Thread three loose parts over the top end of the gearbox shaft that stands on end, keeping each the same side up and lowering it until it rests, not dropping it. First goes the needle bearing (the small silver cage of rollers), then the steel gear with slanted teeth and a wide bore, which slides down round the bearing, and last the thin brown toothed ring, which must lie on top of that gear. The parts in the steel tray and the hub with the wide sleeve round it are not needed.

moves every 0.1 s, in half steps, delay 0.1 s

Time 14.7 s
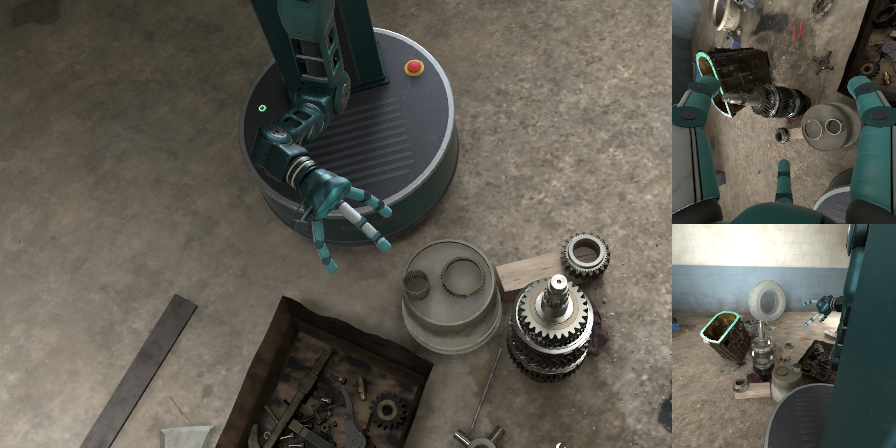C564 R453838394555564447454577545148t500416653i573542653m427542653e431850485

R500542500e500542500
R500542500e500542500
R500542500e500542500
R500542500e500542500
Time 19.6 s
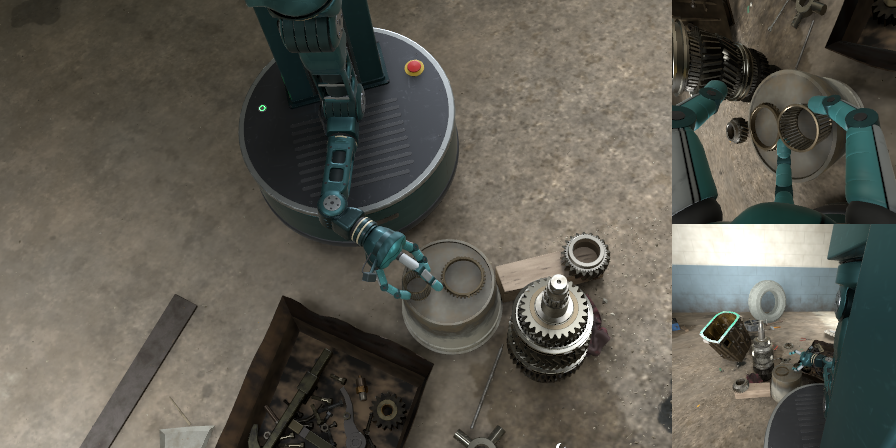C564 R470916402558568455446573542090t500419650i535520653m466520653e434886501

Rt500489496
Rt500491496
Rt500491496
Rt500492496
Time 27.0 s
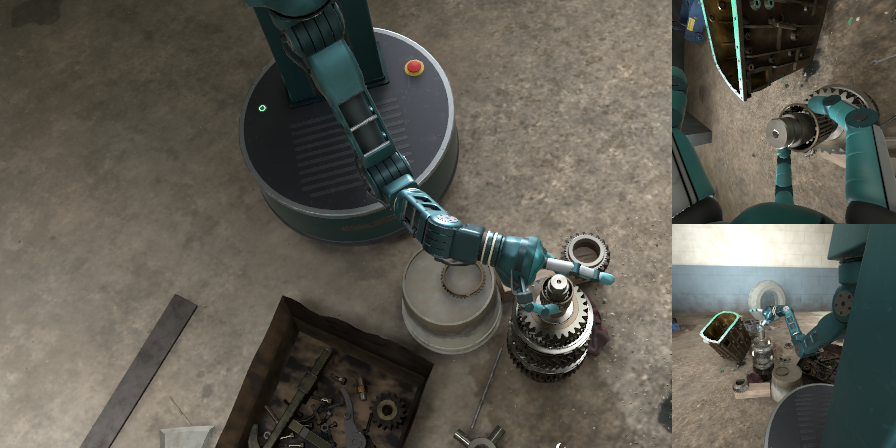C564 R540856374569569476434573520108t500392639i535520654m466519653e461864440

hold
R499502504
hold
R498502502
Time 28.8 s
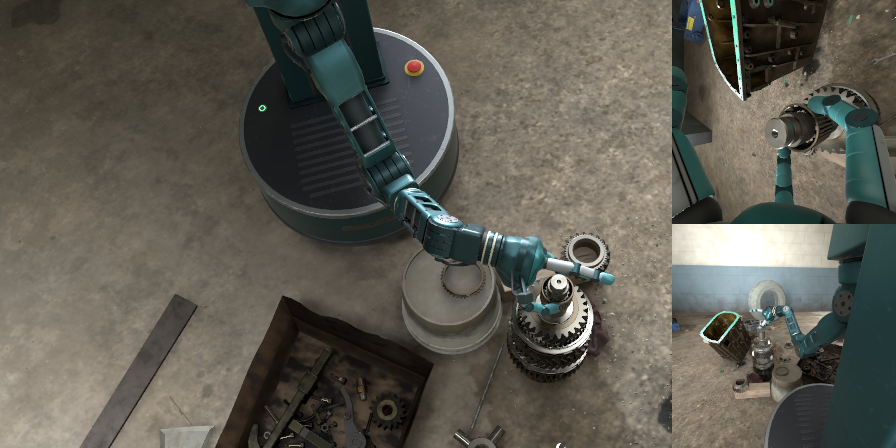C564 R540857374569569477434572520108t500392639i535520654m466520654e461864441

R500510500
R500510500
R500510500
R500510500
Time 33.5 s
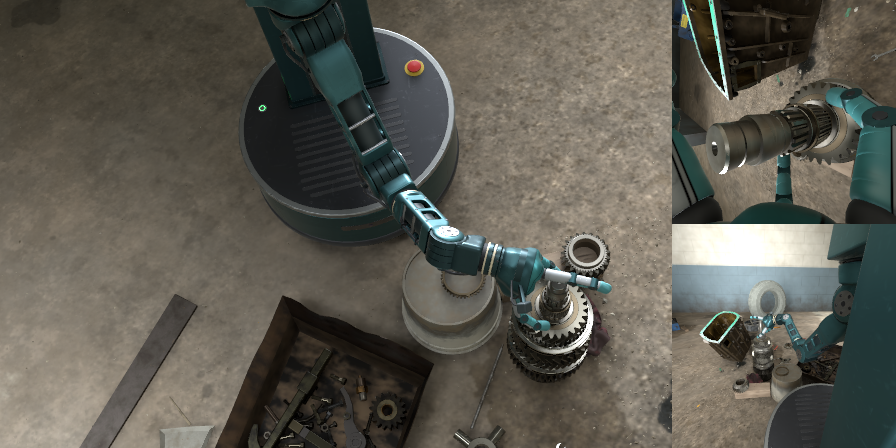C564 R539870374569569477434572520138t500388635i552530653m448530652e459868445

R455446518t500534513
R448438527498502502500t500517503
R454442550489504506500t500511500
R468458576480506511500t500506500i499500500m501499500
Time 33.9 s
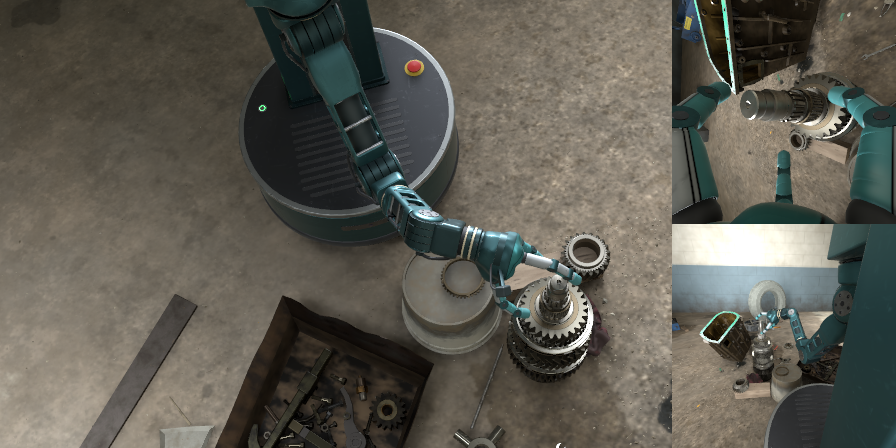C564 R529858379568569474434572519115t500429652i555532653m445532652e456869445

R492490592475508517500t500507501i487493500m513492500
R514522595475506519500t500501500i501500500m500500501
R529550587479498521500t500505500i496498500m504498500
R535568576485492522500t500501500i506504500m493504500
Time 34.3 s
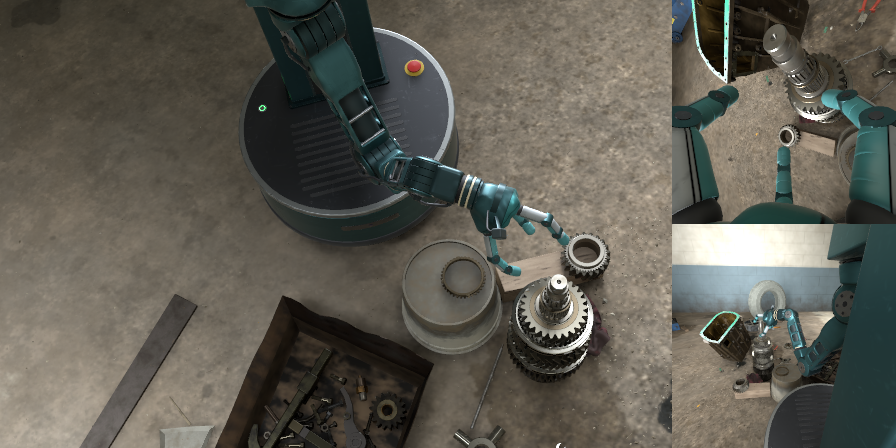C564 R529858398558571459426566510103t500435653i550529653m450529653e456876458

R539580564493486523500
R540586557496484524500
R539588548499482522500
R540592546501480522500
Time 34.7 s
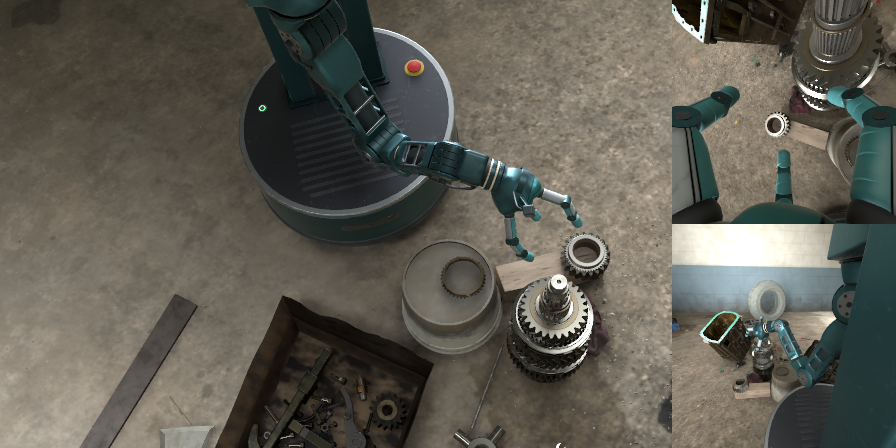C564 R538878412548578461414551497109t500437653i554531653m445532653e456881470

R542592545503480523500
R542592545503480523500
R540590544503480521500
R540590544503480521500
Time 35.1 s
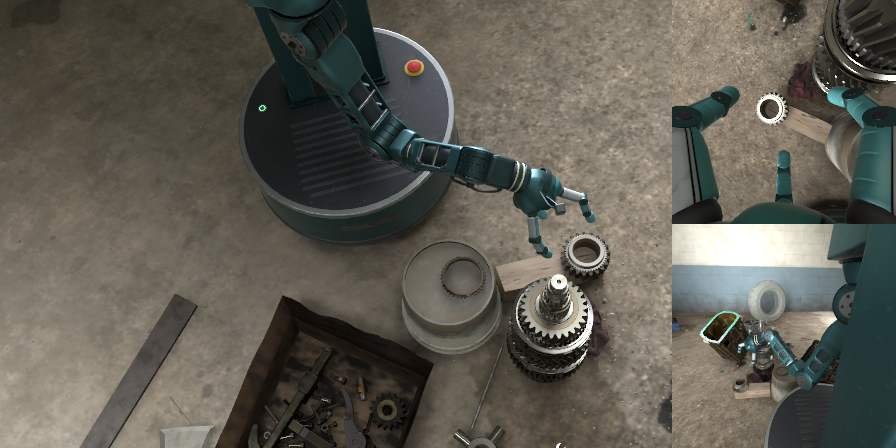C564 R546896421540586467408538486110t500437653i554531653m445532653e457881472

R542590543501482520500
R540592540501482520500
R540594532501484518500
R537596520502486514500
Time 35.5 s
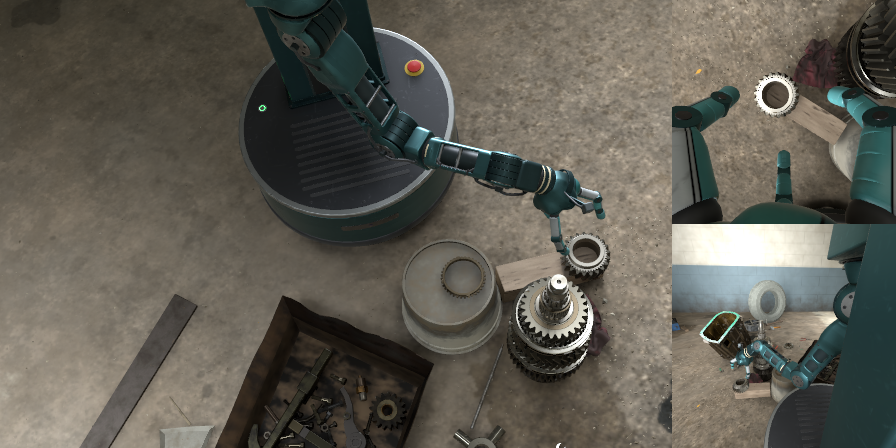C564 R554916429530591473406523474110t500437653i554531653m445532653e463879473

R532588505501492508500
R525576494502496502500
R518556490500498500500
R510538489
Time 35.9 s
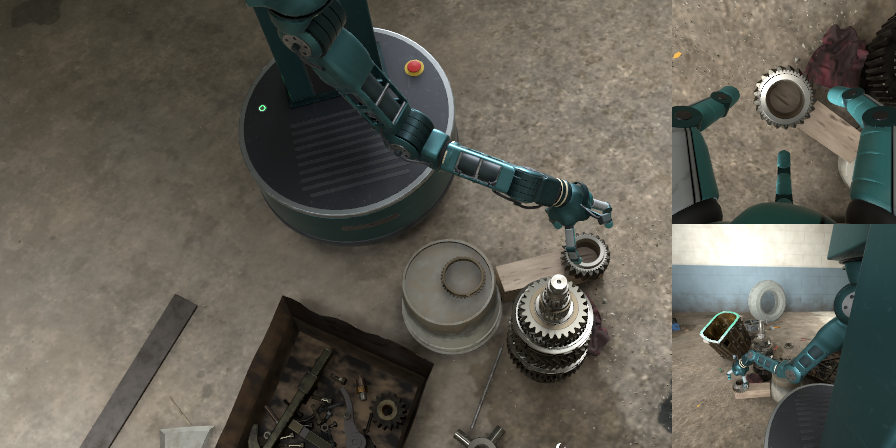C564 R561935430526594476407518469110t500437653i554531653m445532653e471875471

R505518495
hold
hold
hold
R502510498
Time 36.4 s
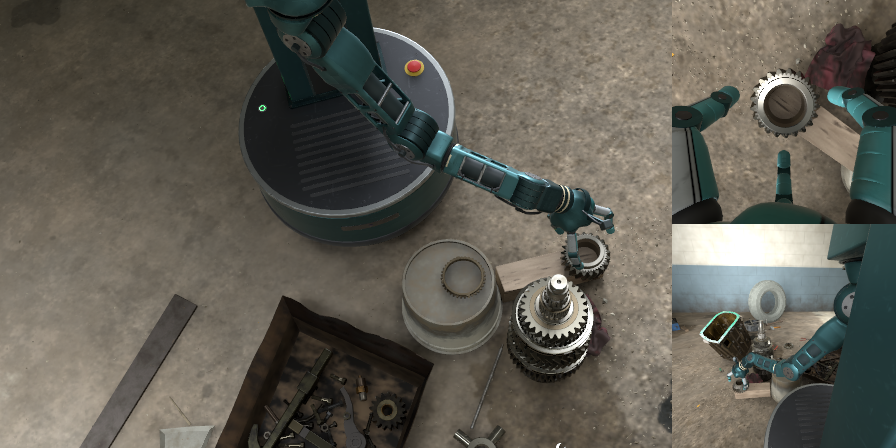C564 R561938429526593475407518468110t500437653i554531653m445532653e473873469

R503522496
R503526496
R500526498
R500526500
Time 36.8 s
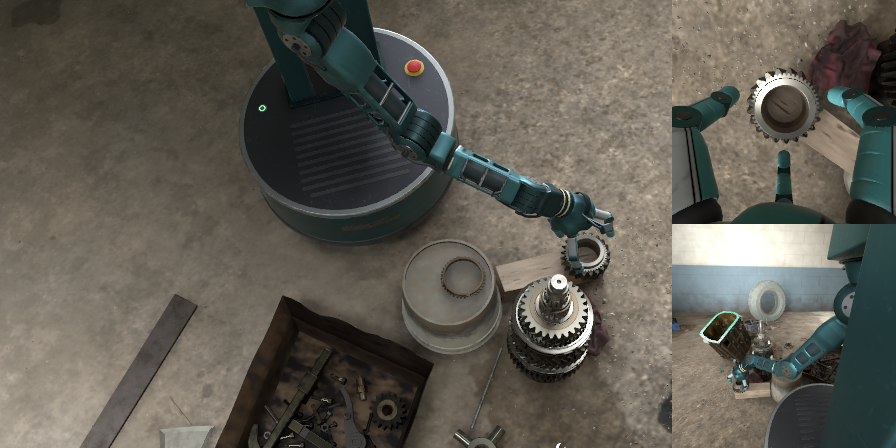C564 R562943429526593475407518469110t500437653i554531653m445532653e476871468

R500526500
R500520500
R500512500
R498506500
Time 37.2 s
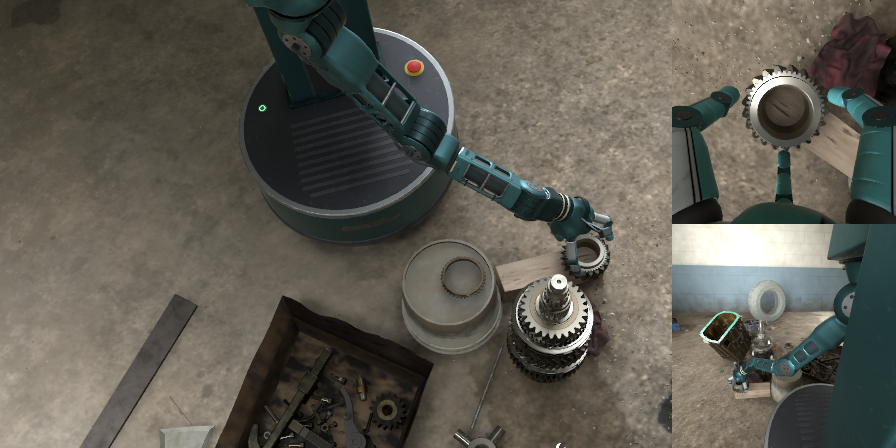C564 R562948429526593475407518468110t500437653i554531653m445532653e478870467

hold
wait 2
Rt500508500i496498500m504498500
Rt500513500i491495500m509495500
Rt500512500i490494500m510494500
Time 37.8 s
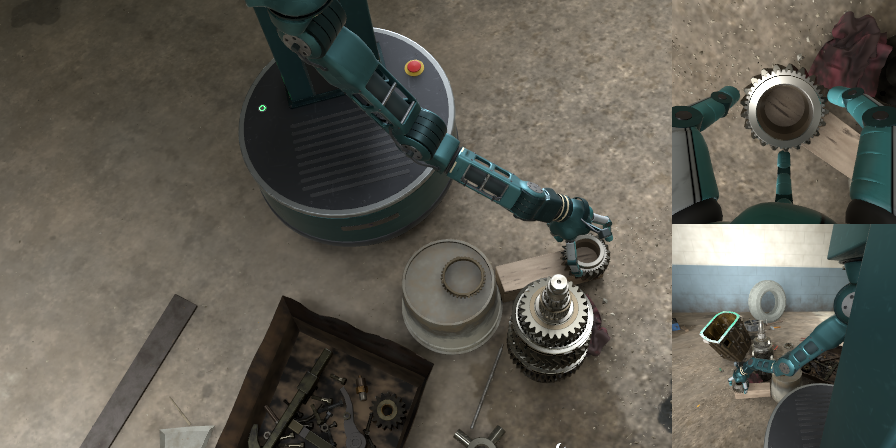C564 R562948429526593475407518468108t500438653i554531653m446531653e478870467

Ri490494500m510494500
Ri490494500m510494500
Rt500503500i501500500m499500500
Rt500505499i492496499m508496499
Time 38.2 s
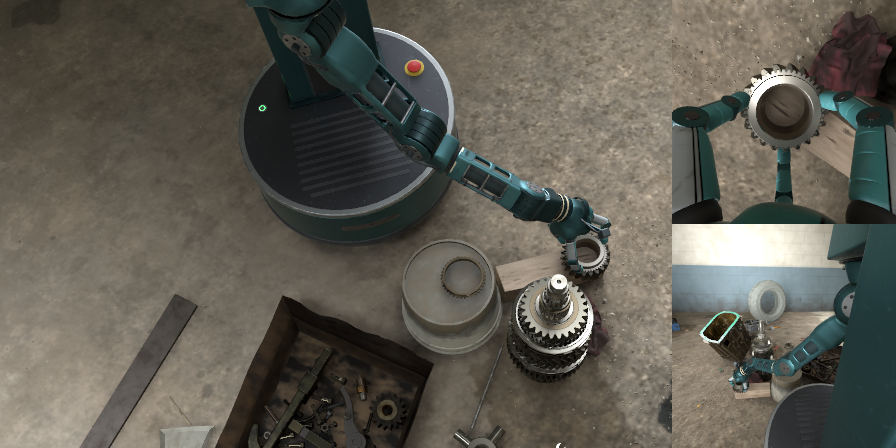C564 R562948429526593475407518469087t500450653i545526653m454526653e478870467

Rt500520496i474485493m526485494
Rt500533491i458476483m543475484
Rt500536488i453473478m546473479
Rm545474480
hold
Rt500535489
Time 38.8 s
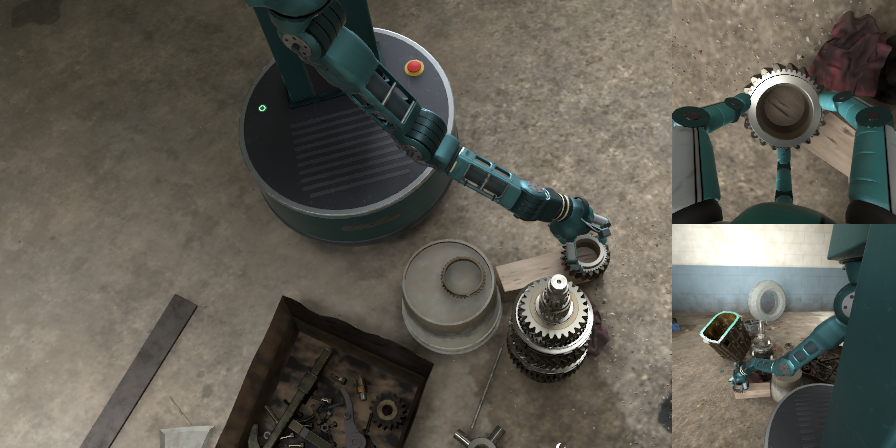C564 R562948429526593475407517468083t500452652i544525653m457525652e478869467

R500500500
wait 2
R502498500
R502494500
R500492500
R500488500
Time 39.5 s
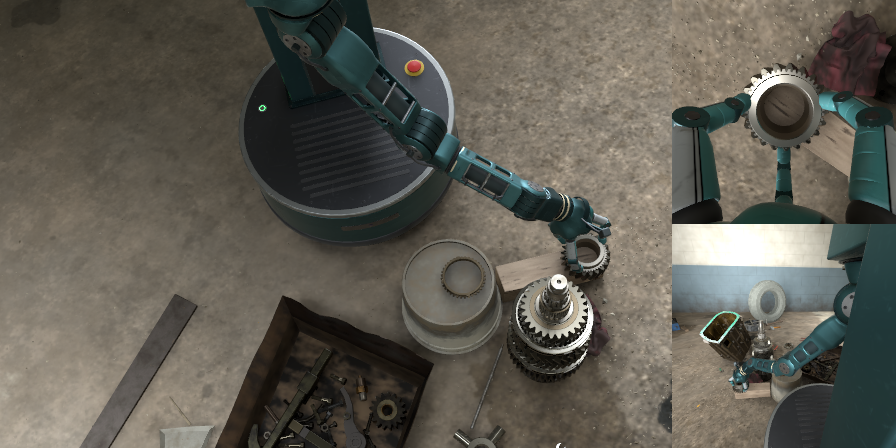C564 R562948429525593475407517468082t500452652i544525653m457525652e478870467

R502486500
R504482499
R505478497
R505474497m545476480
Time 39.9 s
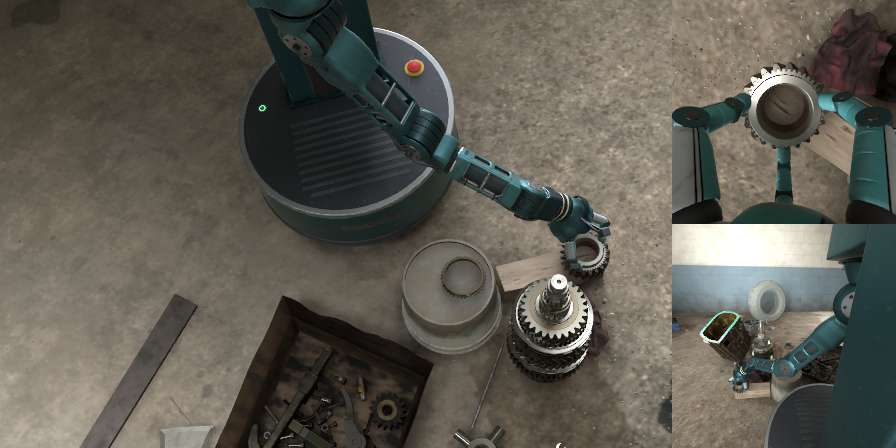C564 R561947429525594476407517469082t500452652i544525653m457525652e477870467

R502472498m544476480
R500460500m544476480
R498454498m544476480
R501450494498502498500m544476480
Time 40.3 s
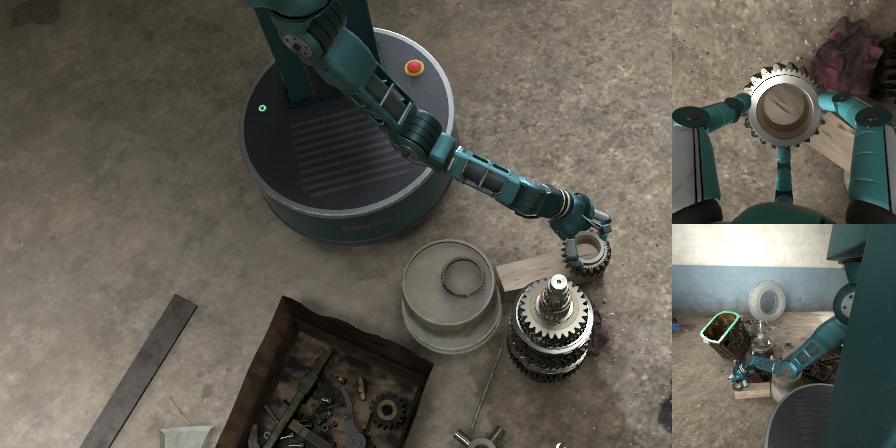C564 R561941429526594476407517469082t500452652i544525653m457525652e474872468

R499444494m544476480
R496426489498504498500m545476480
R493404481498506498500m545477480
R492388473498508498500m545477480
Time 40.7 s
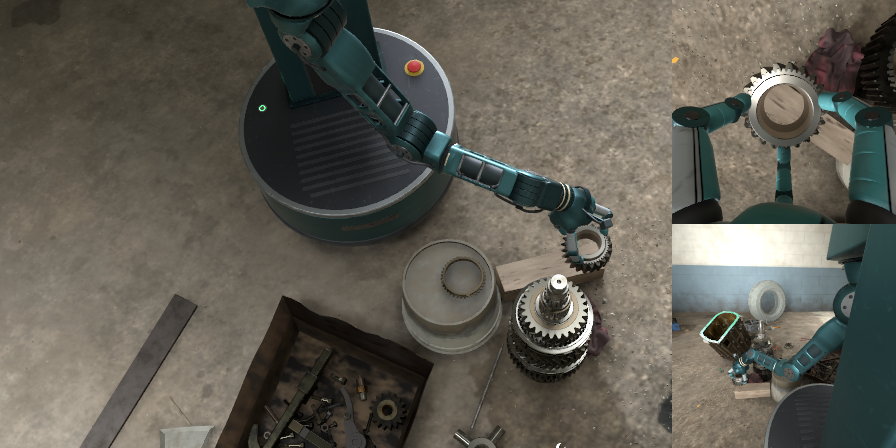C564 R560930427525594475406517471082t500452652i544525653m457525652e472874469

R488384472498508498500m545477480
R488386474498508498500m545477480
R488386472498510498500m545477480
R488386472498510500500m545477480
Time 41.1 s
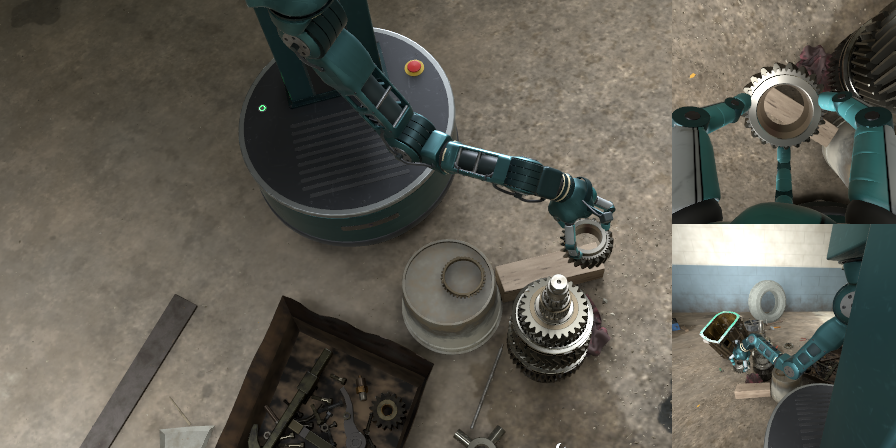C564 R558908422524594474404518477082t500452652i544525653m457525652e472873467

R488386472498508500500m545477480
R488386472498508498500m545477480
R488386472498508498500m545477480
R488386474498508498500m545477480
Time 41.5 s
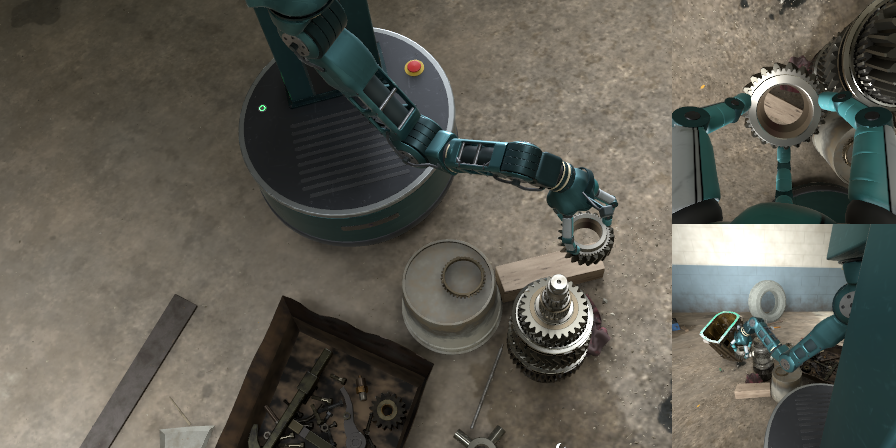C564 R555886415522594472403517483082t500452652i544525653m457525652e477868462

R488386474498508498500m545477480
R486386472498508500500m545477480
R488386474498508500500m545477480
R486386474498508498500m545478480
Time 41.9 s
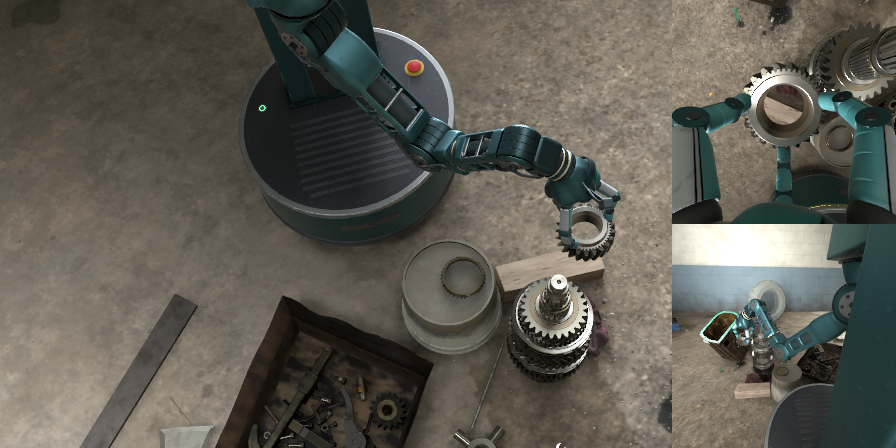C564 R552865410520594471402517489082t500452652i544525653m457525652e483860454

R484388469498508498500m545478480
R478396458498510498500m545478480
R472408445498510500500m545478480
R462428430498512500500m545478480
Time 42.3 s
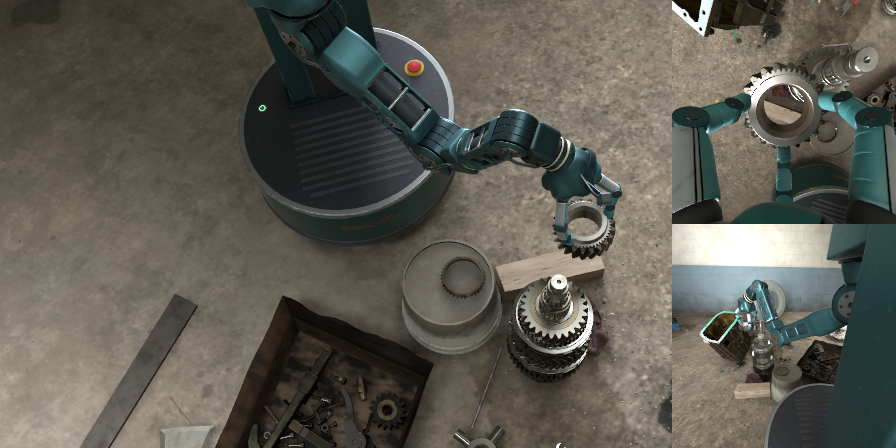C564 R548844402518594470402518496082t500452652i544525653m457525652e489847446

R458452419498510498500m545478480
R458470419498510498500m545478480
R460480427498508500500m545478480
R470488447496506499500m545478480
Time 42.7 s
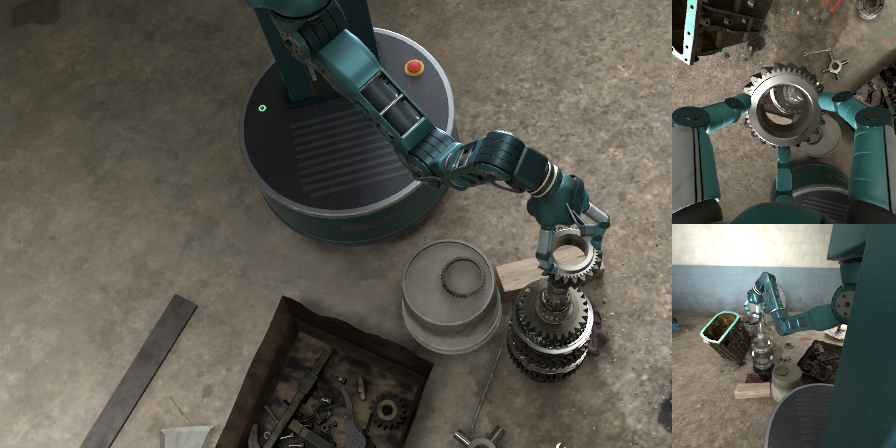C564 R539837385516594469402518504082t500452652i544525653m457525652e486838435

R481498467496504497500m545478480
R490502484m545478480
R495498495498502500500m545478480
Ri454472477m545478480
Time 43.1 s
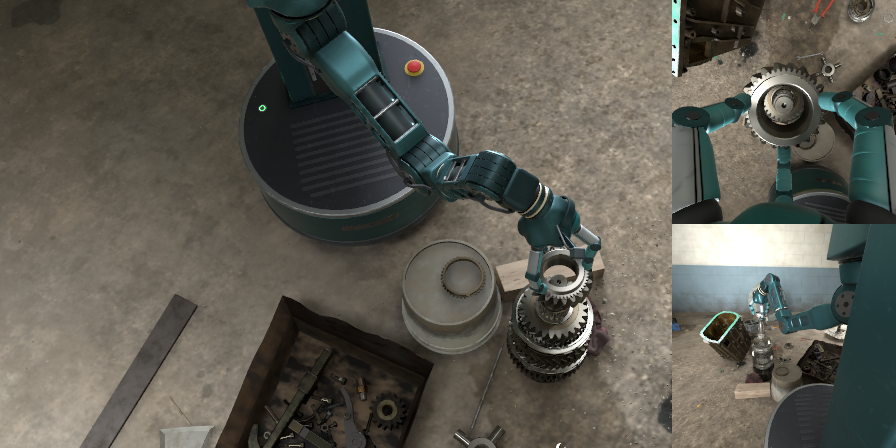C564 R536838378515594468402518506082t500452652i544525653m457525652e482837431

Ri454472477m545478480
Ri454472477m545478480
Ri454472477m545479480
Ri454472477m545479480
R497486504i454472477m545479481
Ri453472477m545479481
Ri453472477m545479481
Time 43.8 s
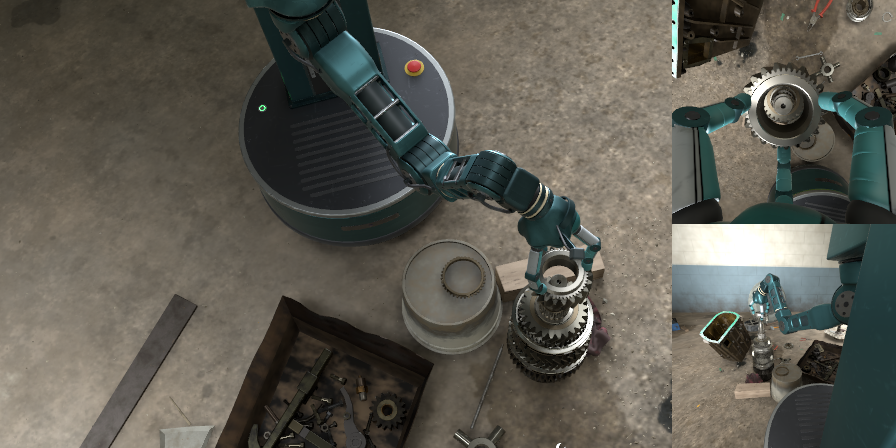C564 R535838378515594468402517506082t500452652i544525653m457525652e482837431

R500488502i453472477m545479481
Ri453472477m545479481
Ri453472477m545479481
R499504504t500534490i453472477m545479481
R499522504498500502500i453472477m545479481
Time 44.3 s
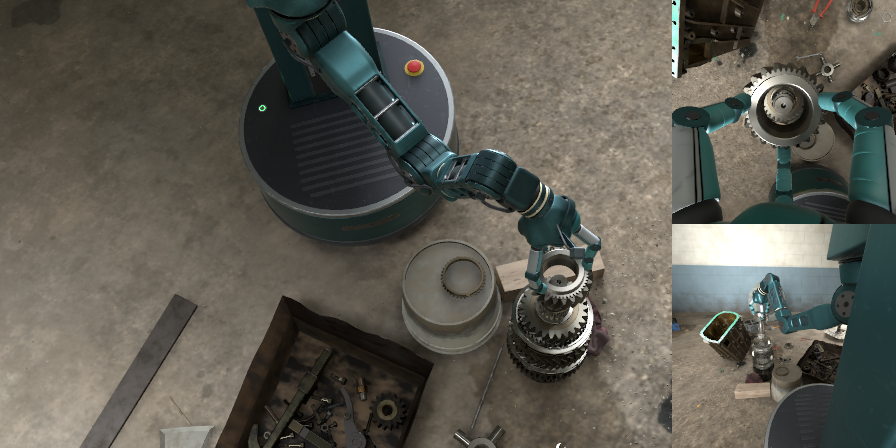C564 R536838378515593468402518506082t500452652i544525653m457525652e482837431

R499536504i453472477m545479481
R500540502i453472476m545479481
R500540502500500500500i453472476m545479481
R499542504i453472476m545479481
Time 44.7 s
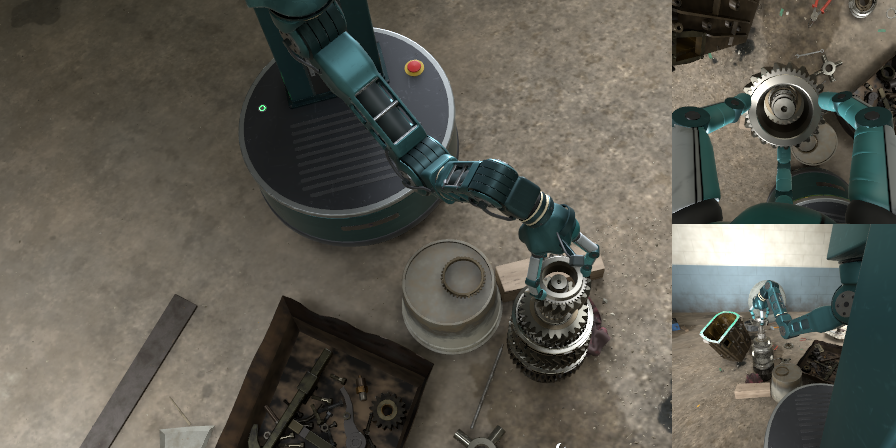C564 R536848378513594468402516506082t500452652i544525653m457525652e481842433

R500536502498500500500i453472476m545479481
R498530502i453472476m545479481
R498520502i453472476m545479481
R499514504i453472476m545480481
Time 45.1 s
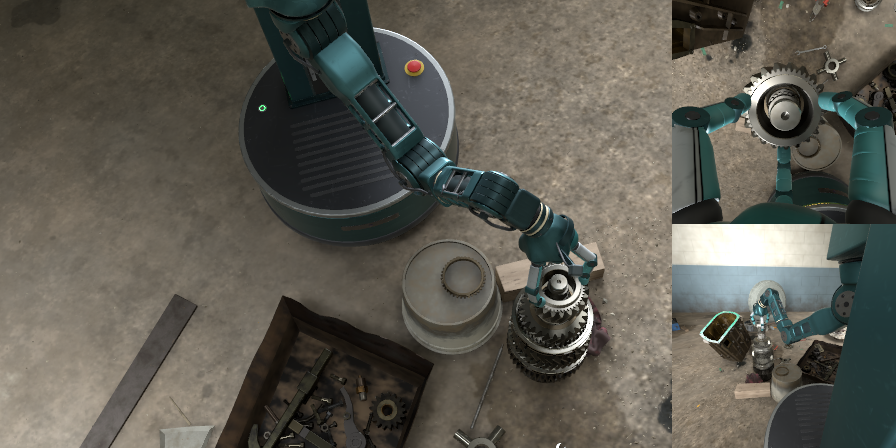C564 R536857378513594468401516506082t500452652i544525653m457525652e479848436

R500502502i453472476m545480481
Ri453472477m545480482
R498488502498500500500i453472476m545480481
Ri453472476m545480481
Ri453472477m545480482
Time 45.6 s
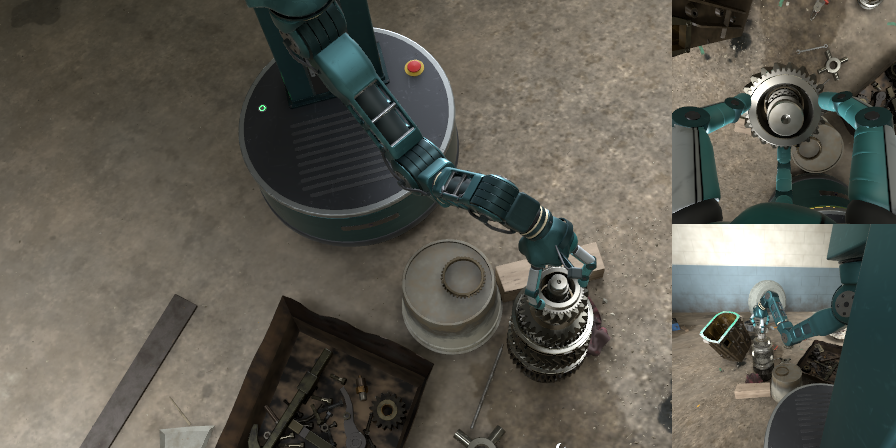C564 R536860378513594468401516506082t500452652i544525653m457525652e478850437

R500490502500500500500i453472477m545480482
R500494502500500502500i453471477m545480482
R498498502i453471476m545480482
R498498502i453472477m545480482
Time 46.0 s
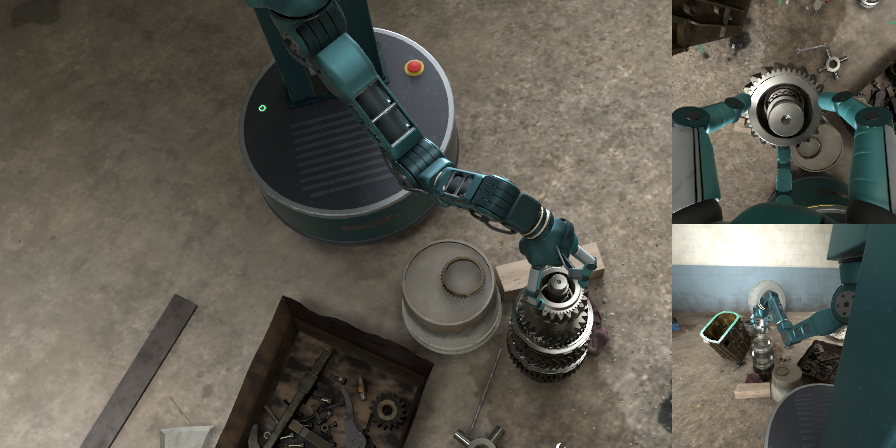C564 R536861378511594469401514507082t500452652i544525653m457525652e478850437

R498498502i454472477m545480482
R500500502i454472477m545480482
R500502502i453471477m544480482
R500500502i453471476m544480482
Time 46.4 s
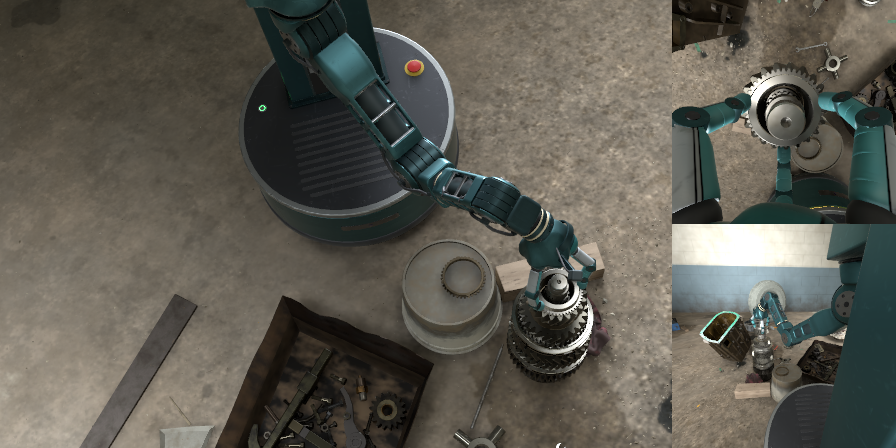C564 R536863378511594469401514507082t500452652i544525653m457525652e478851438

R498498502i453471476m544480482
R498500502i454472477m544480482
R498500502i454472477m544480482
R500500502i453471476m544480482
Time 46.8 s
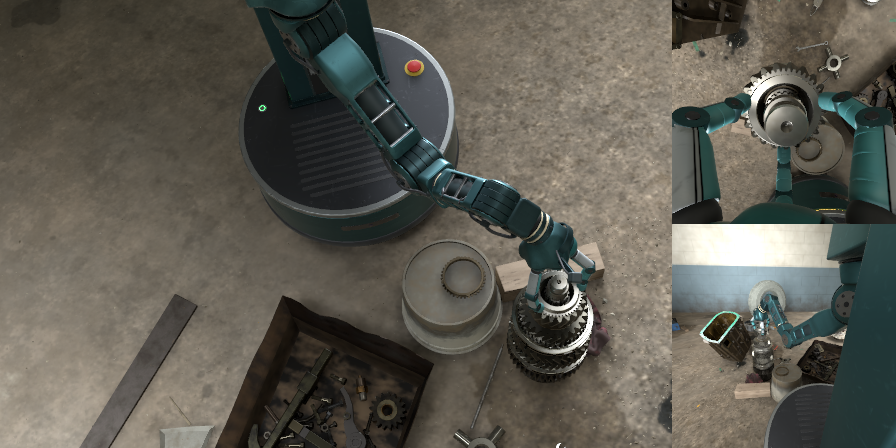C564 R536865378511594469401514506082t500452652i544525653m457525652e477852438

R500500502i453471476m544481482
R500500502i454471476m544481482
R498500502i454472477m544481482
R498500502i454471476m544481482
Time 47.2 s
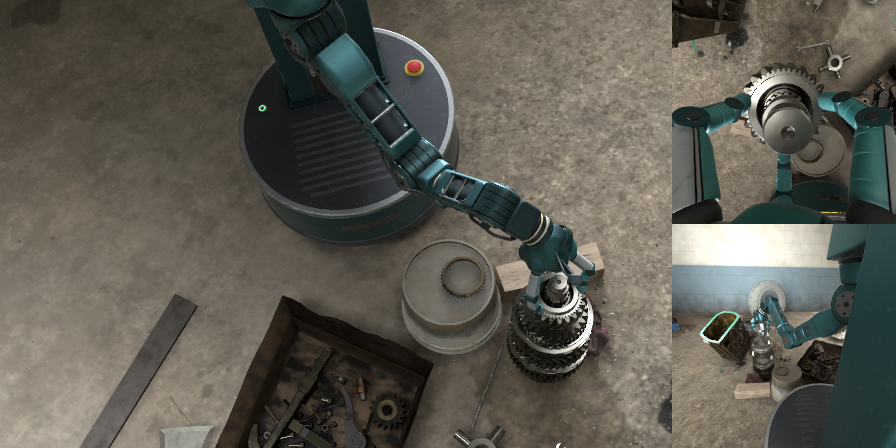C564 R536868378511594469401514506082t500452652i544525653m457525652e477853439

R498500502i453471476m544481482
R500498502i453471476m544481482
R500498502i454471476m544481482
R500500502i454471477m544481482
